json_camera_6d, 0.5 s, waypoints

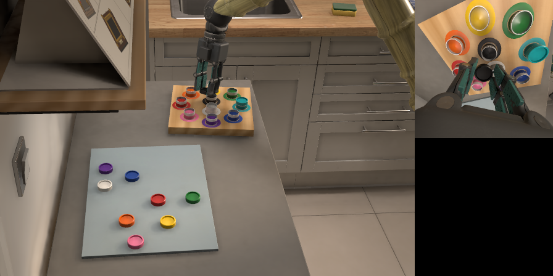R -2 -160 1797, -15 91 40, 82 34 -47, 35. Camera 1833, 3 -83 -56
{"arm": {"position": [-0.002, -0.160, 1.797], "rotation": [0.558, -0.252, 0.791, 0.816, 0.340, -0.467], "gripper": 0.035}}

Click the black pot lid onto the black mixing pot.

{"arm": {"position": [0.020, -0.168, 1.828], "rotation": [0.501, -0.252, 0.828, 0.851, 0.318, -0.417], "gripper": 0.027}}
